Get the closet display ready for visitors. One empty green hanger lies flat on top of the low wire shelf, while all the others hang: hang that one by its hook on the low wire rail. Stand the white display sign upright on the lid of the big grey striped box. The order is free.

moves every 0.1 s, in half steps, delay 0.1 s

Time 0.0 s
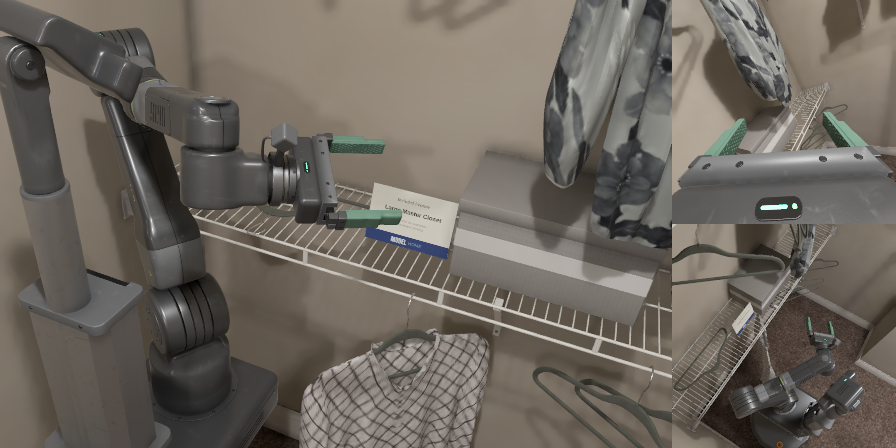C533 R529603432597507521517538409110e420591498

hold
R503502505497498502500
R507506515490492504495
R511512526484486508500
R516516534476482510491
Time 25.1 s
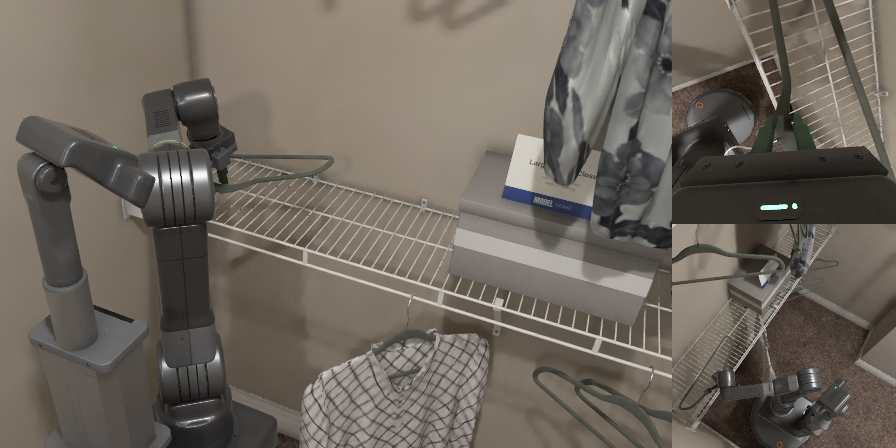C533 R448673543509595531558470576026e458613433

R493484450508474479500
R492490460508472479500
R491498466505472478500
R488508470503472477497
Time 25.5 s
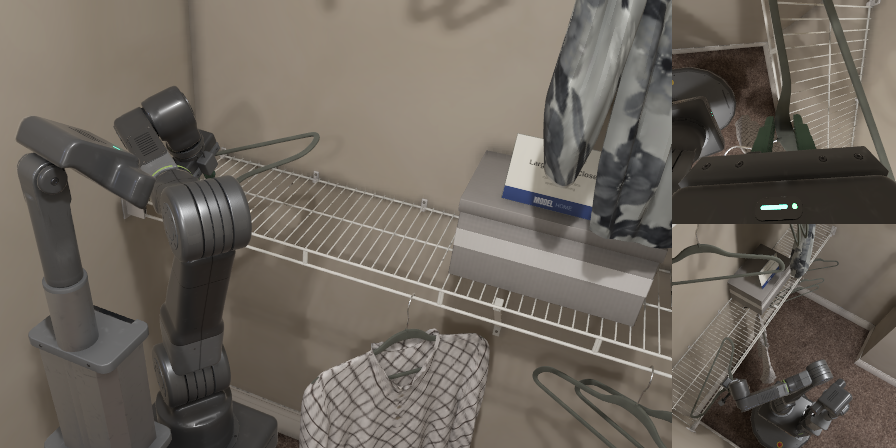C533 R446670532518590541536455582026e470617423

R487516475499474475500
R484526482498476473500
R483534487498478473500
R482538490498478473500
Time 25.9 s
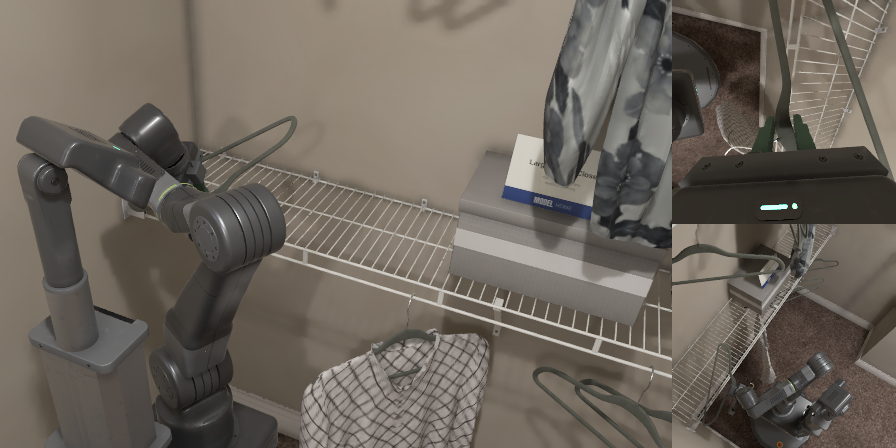C533 R443673526526585546510451586026e479619424

R480542491497478472500
R480546491496480470500
R480548491496480470500
R480548491496482470500
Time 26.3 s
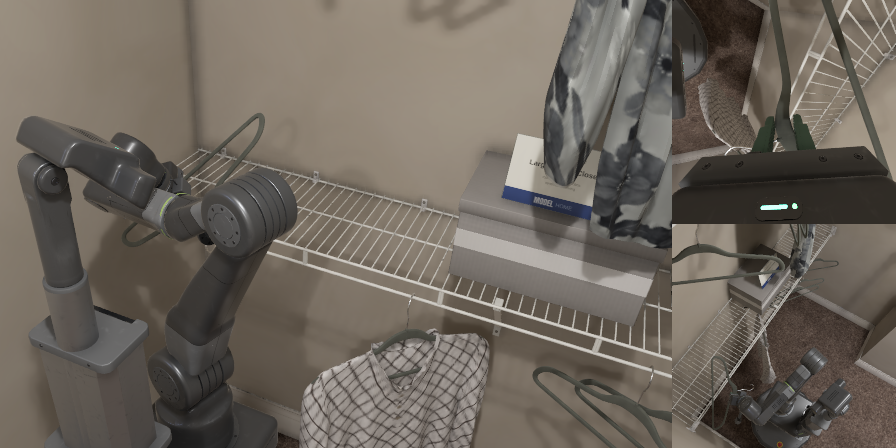C533 R439682524536579549485453587026e481617432

R483550492497482469500
R483552492497482469500
R482552490496484470500
R483554492496484470500
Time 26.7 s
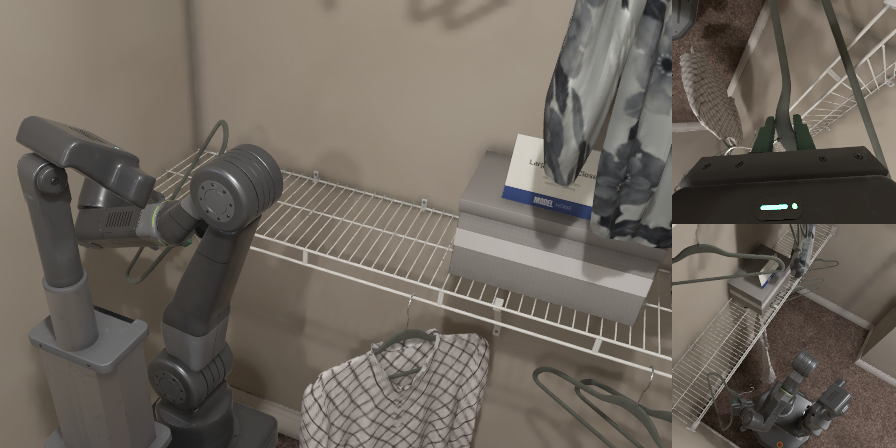C533 R435693521547570553463461584025e475614443

R485556491495484468500
R488556491493484469500
R489556490493486469500
R493558488493486469500
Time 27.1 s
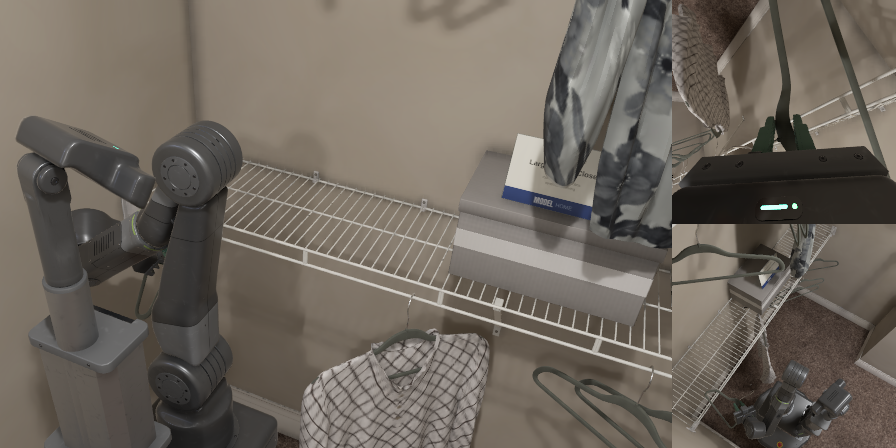C533 R432705519556560557445476580025e458611452

R495560489492486467500
R500560488492488467500
R503560489490490469500
R509558488487492468500
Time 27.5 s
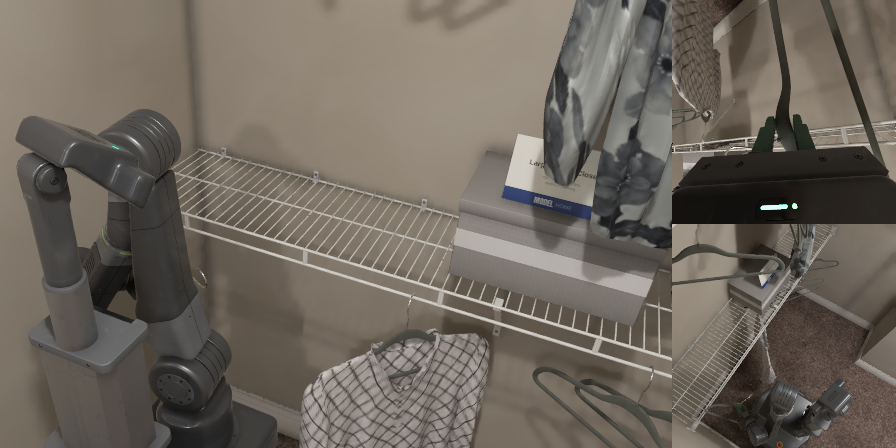C533 R430720516565546561433498574025e426613461

R516558488487492468500
R523558488486494469500
R531556490483496468497
R535550500479498470500
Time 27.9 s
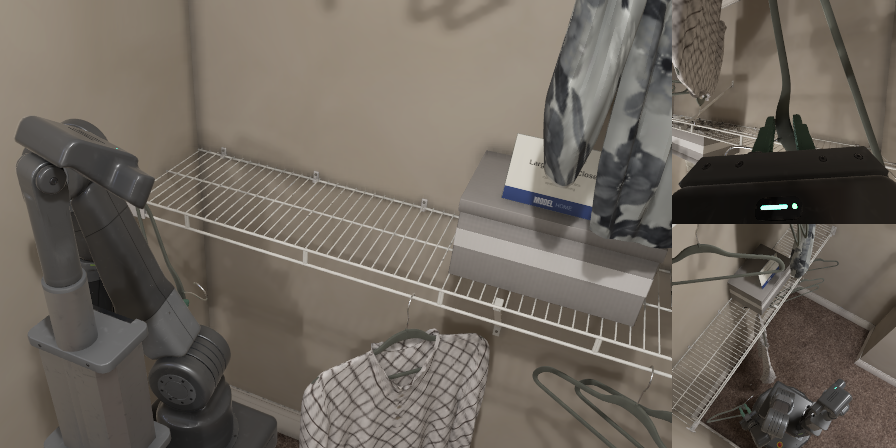C533 R434733514572535560431522569025e398625467

R537542507479500473500
R542534514477502474500
R547524518477504474500
R556508519476510477500
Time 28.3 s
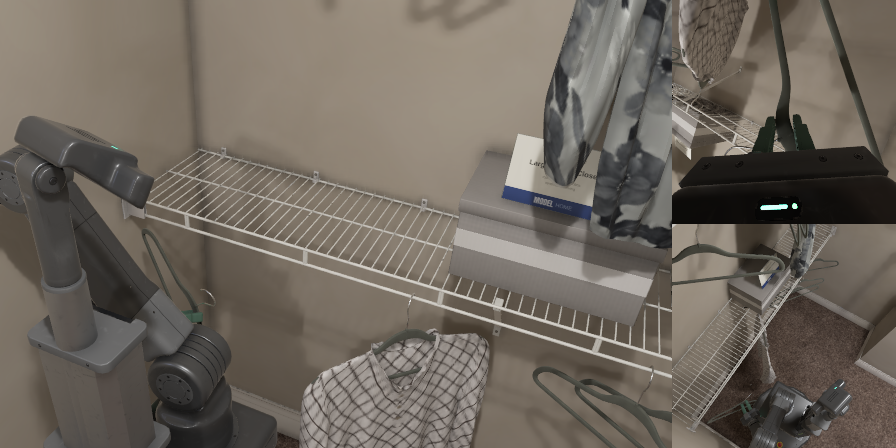C533 R441741515578529556438544564025e386634476

R564492520476516480500
R568478519478520483500
R570468518481522484500
R564464517482526485500
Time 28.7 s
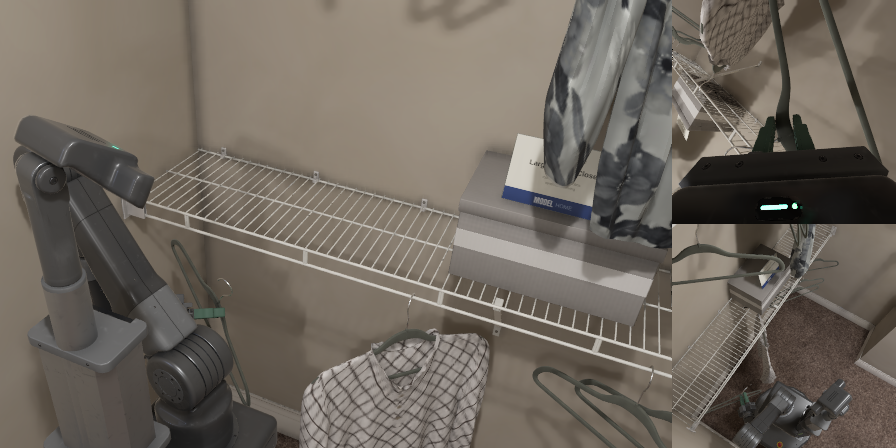C533 R454740520588524542453565560024e391636493

R558464518481528488500
R548468520481528488500
R538474519484526489500
R522482517486522492500
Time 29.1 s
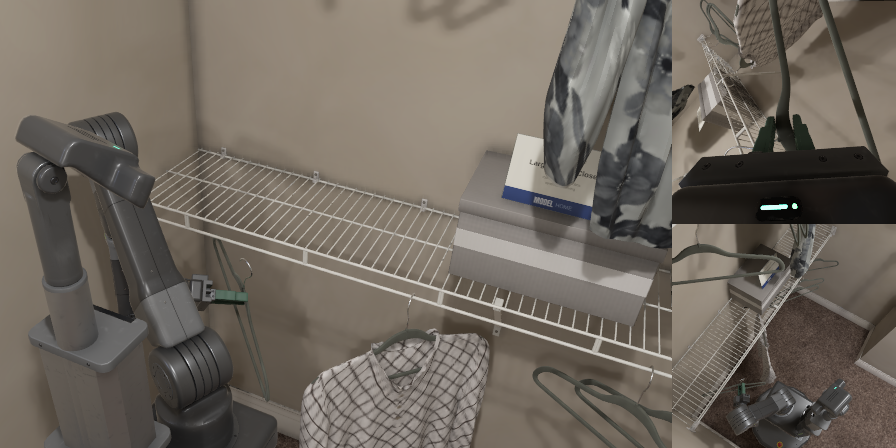C533 R467733524596520519472577557024e408631503

R513490513490516495500
R506494506495508496500
R503498501
hold
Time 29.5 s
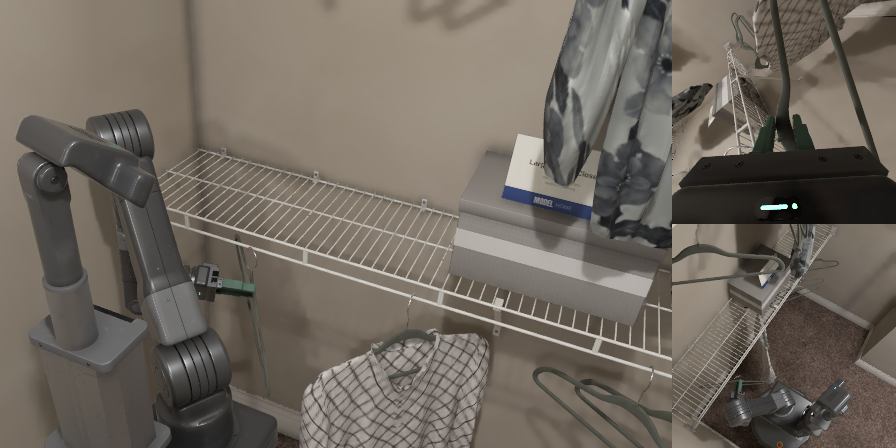C533 R470730527598516506483583553024e413631508

hold
R503498505
R504498514
R505498523
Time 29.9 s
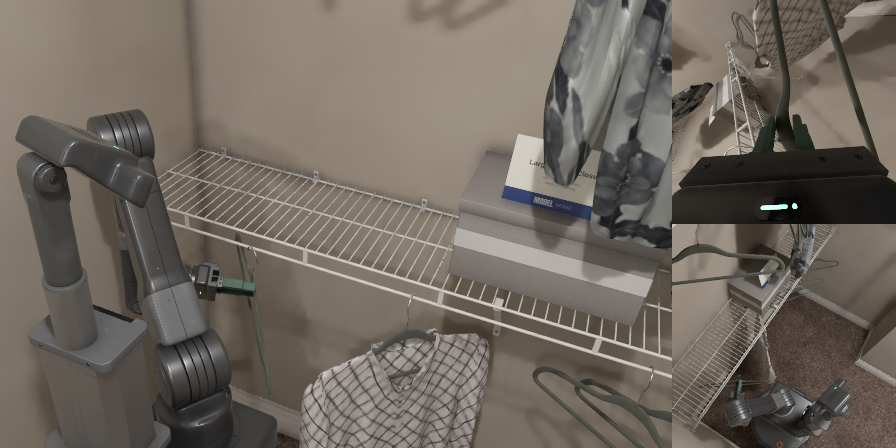C533 R470730529599516506483583554024e414631508

R506498529
R506500529
R504504526
R504508521499500498500
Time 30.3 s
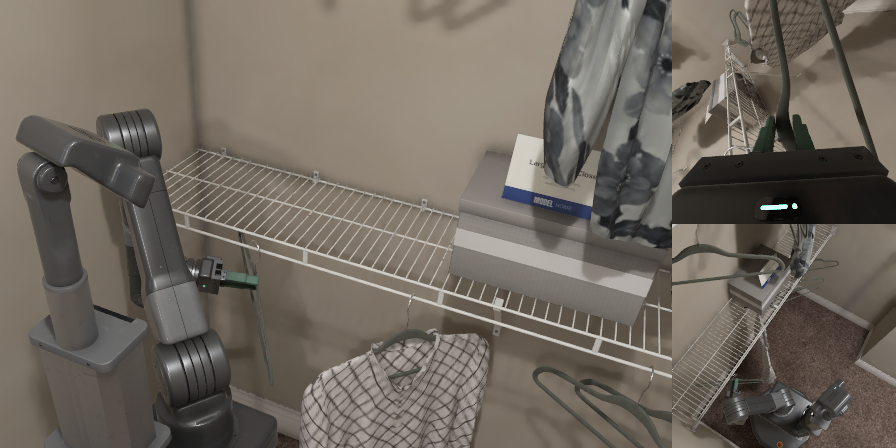C533 R471730534598516506483583554024e416632511

R506510517494500499500
R506514506489500497500
R506516491485500495500
R505516485481500493500
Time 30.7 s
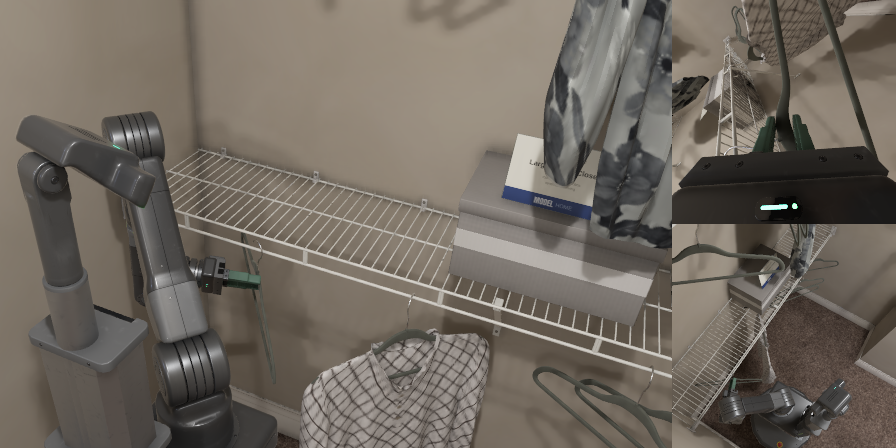C533 R472733537599515504485586549024e416635515

R506514482480500494500
R506512482483500496500
R505508485489500497500
R502502492493500497500
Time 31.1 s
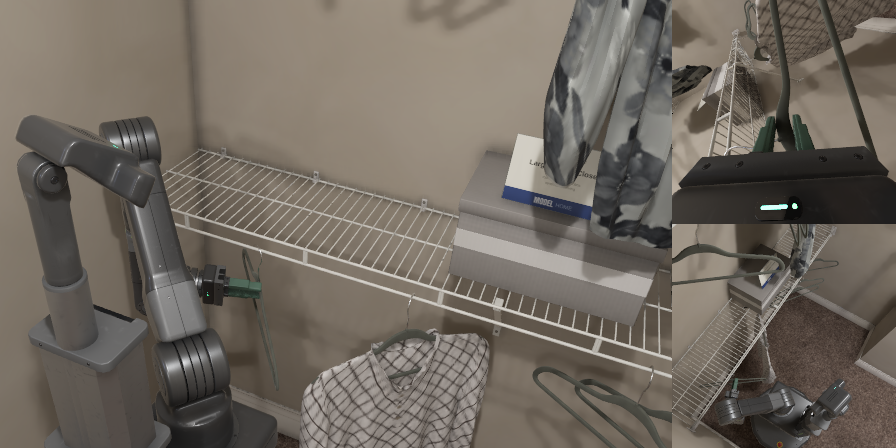C533 R473736534599511503489592537024e413639519

R501500497497500499500
hold
hold
R503498498500500500522
hold
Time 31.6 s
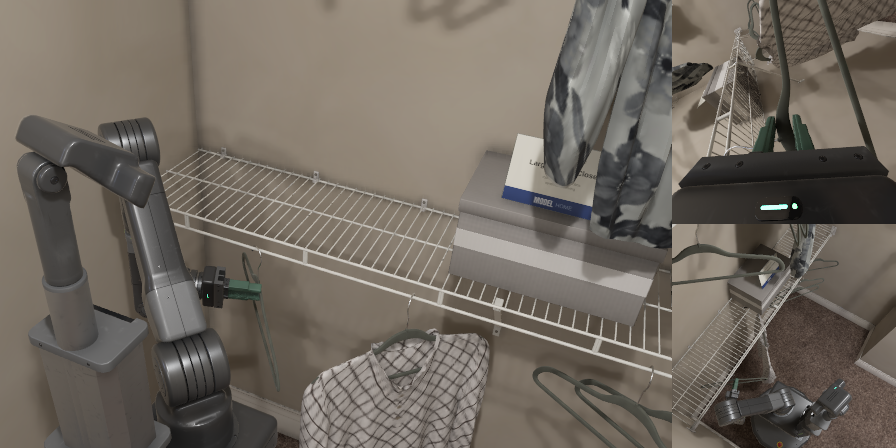C533 R473736533599510503489593535024e412640520

R502500499
hold
hold
hold
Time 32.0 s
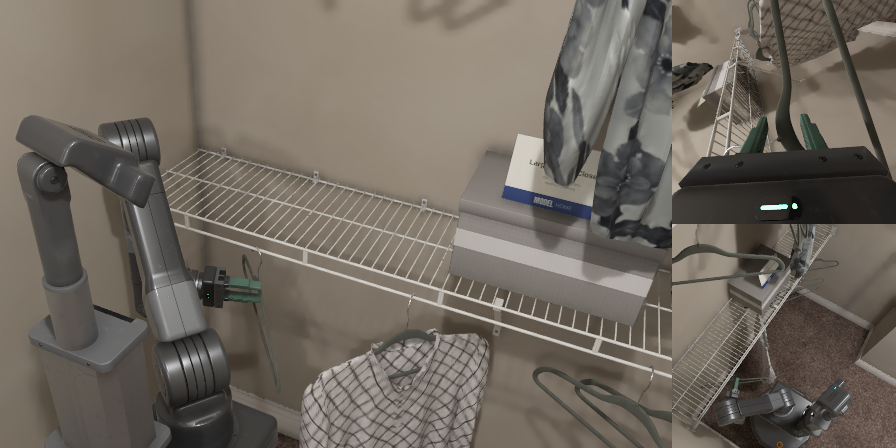C533 R473736533599510503489593535046e413640520

R494498499
R482496497
R465496489500500500506
R449496475
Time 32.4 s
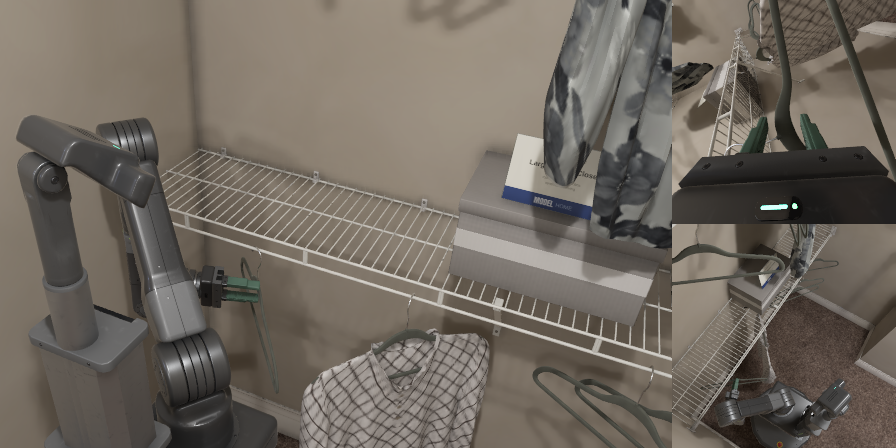C533 R471736533599510503489593535046e411640519

R441494457501500502519
R439494439
R448496434500502500509
R459498445
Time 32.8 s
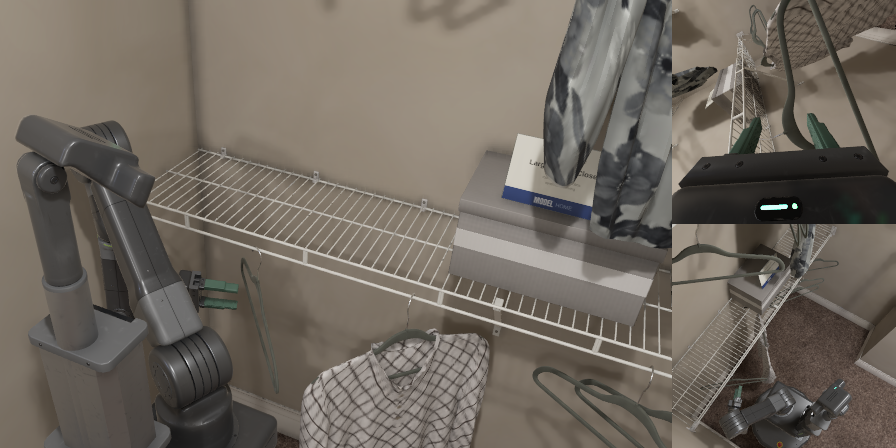C533 R459735525599511503489593535065e399639508

R476498465
hold
R501500497500500500500
hold
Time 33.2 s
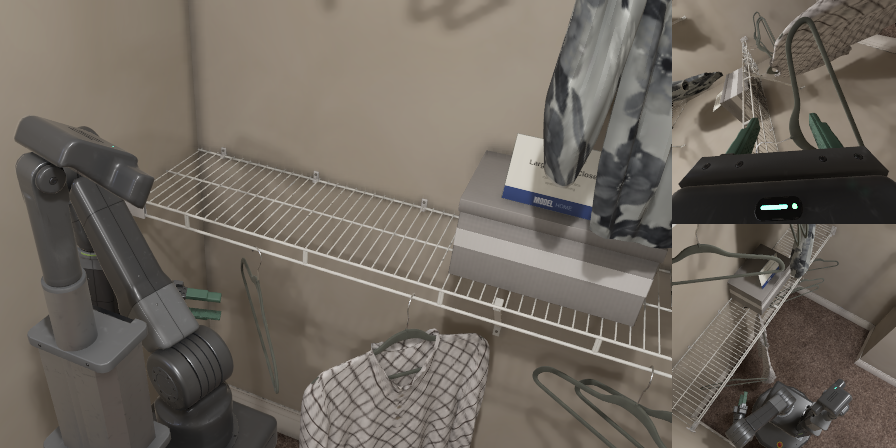C533 R453735517599510503489593535071e393639501

hold
hold
hold
R502500499
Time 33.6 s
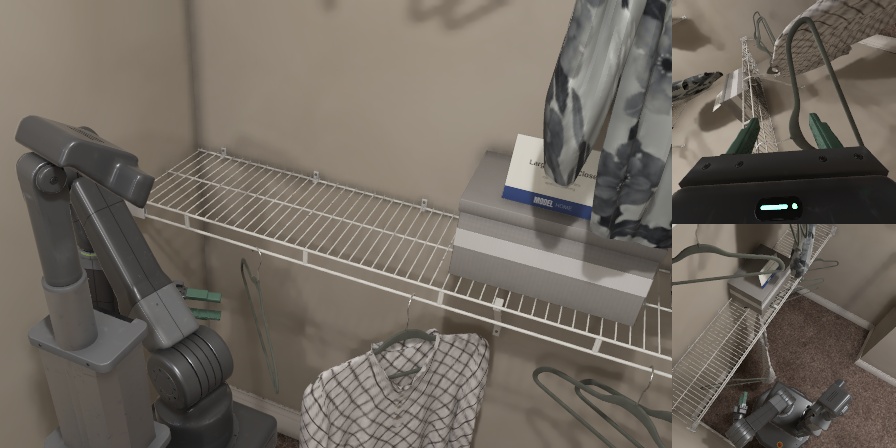C533 R453735517599510503489593535071e393639501

hold
hold
hold
hold
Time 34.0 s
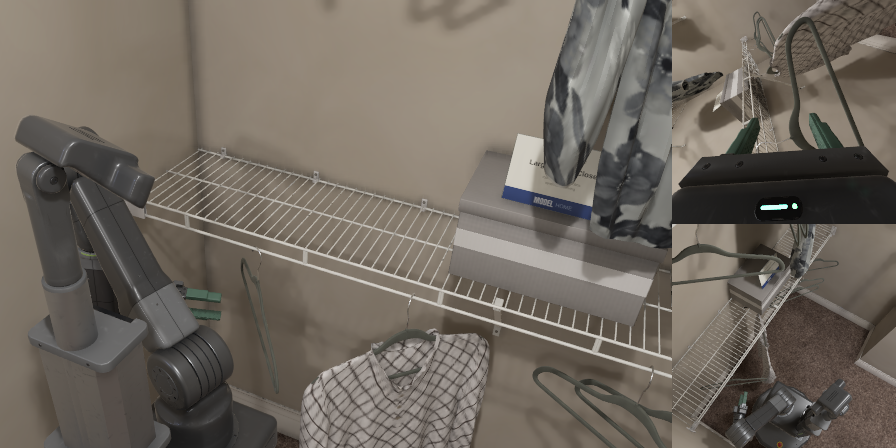C533 R453735517599510503489593535071e393639501

done
